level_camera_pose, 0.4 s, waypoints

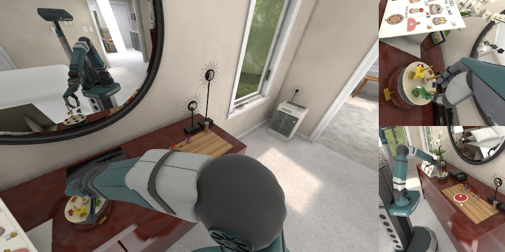R -373 517 264, -13 94 32, -99 -15 6, 26, tips 15 26 124, 21 68 126, 4 67 125. Base. Camera 675, 0 60 80, 100 0 0
R407629316487594532401485506026t500500500i500500500m500500500 B500500500

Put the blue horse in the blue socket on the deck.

R411636331496598521405490529027
